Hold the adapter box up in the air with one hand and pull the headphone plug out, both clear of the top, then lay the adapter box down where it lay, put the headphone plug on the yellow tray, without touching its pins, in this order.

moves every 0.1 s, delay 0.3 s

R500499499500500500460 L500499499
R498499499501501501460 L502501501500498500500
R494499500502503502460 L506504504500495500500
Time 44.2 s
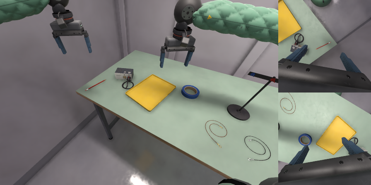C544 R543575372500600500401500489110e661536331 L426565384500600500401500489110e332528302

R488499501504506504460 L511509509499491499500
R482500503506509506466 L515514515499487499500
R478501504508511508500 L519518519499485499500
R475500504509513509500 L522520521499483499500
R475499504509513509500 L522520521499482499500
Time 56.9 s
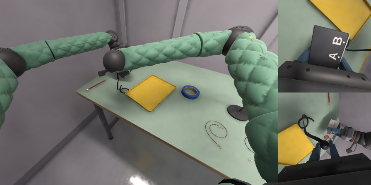C544 R480596391502568573433446551027e603544368 L472620429525595483474490404075e374555343

R534513500495497485500 L500524505506496506500e514509508
R534513500494497485500 L500520503504497504500
R531511499495498486500 L500513500
R528510499496499488500 L500507499501500500523
R520506499497499491500 L500502499
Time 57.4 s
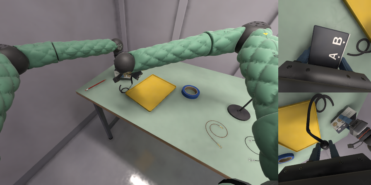C544 R498604392518572567419472551027e612540364 L472634433513599498485500401075e377555345

R514504499498499493500 L500500499500500500500
R507502499
R502500500499500499500
hold
hold
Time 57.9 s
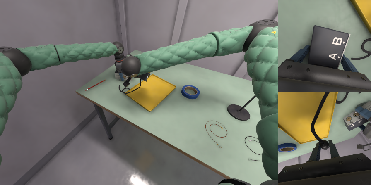C544 R508608393528571564415488550027e615539363 L472636434513599498485500401098e377557345

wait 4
R499499499 L499499499
hold
L499498499
hold
hold
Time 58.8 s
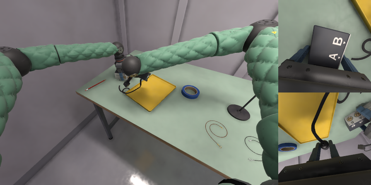C544 R508608393528572564415488551027e615539363 L472636434513599498485500401098e377557345

R502505499500500498500 L499491499
R505514500499499496500 L499482499
R509524501499499495500 L499471499e503489501
R511531501498499494500 L498463498e505485503
R510536501498499495500 L497454498e503482501
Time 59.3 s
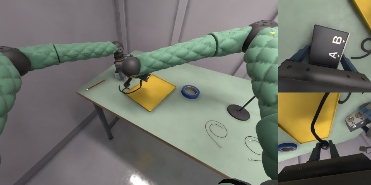C544 R509611393529572563414491550027e615540363 L471633434513599498485500401098e377555345

R508537500499499496500e494519504 L497453497e502484500
R505532500 L496451496e500484499
R502525499500500499500 L494458494e500487499
R501518499499500499500 L494467495e502489500
R499509499500500500520 L496477496e503494501
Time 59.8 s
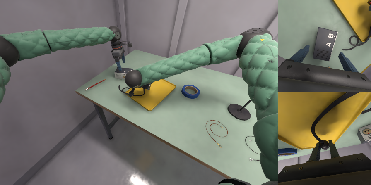C544 R514630394534570562413499549027e613548364 L470610433513599498485500401098e374544343

R499503499500500500500 L498488497
R500501499
hold
L501498499
hold
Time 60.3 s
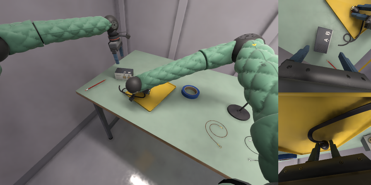C544 R514636395535570562413500549047e612551365 L468600432513599498485500401098e372539341

hold
hold
hold
L500499499
R501499499
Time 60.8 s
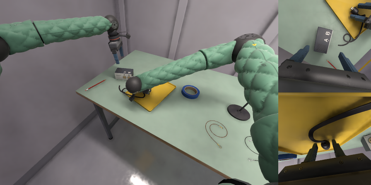C544 R514636394535570562413500549047e612551365 L468600432513599498485500401098e372539341

hold
hold
hold
R499493497
R499486496
R497477494
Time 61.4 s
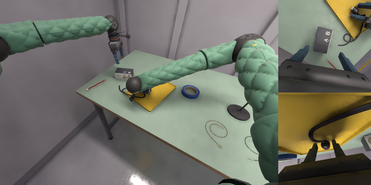C544 R514636394535570562413500549047e613551365 L468600432513599498485500401098e372539341

R496470493
R495463491
R494462489
R494462488e492465499
R494465489e490462499
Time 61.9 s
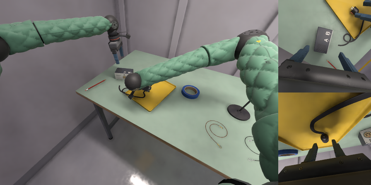C544 R513625392535570562413500549047e613545365 L468600432513599498485500401098e372539341

R495472491e493475499
R497482494e494482499
R499491497e495488499 L501500499
hold
L501498499
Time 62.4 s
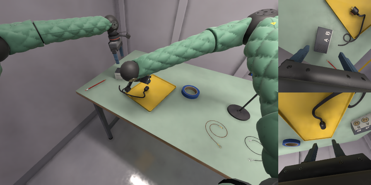C544 R510608387535570562413500549047e610528364 L468600432513599498485500401098e373539341

hold
hold
hold
hold
hold
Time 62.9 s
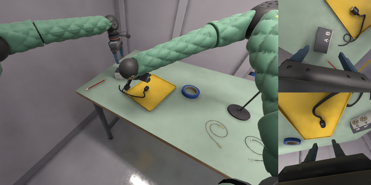C544 R510606387535570562413500549047e609526363 L468600432513599498485500401098e372538341

hold
hold
hold
hold
hold
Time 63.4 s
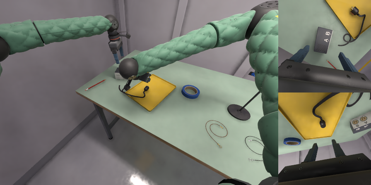C544 R510606387535570562413500549047e609526363 L468600432513599498485500401098e373538341

done
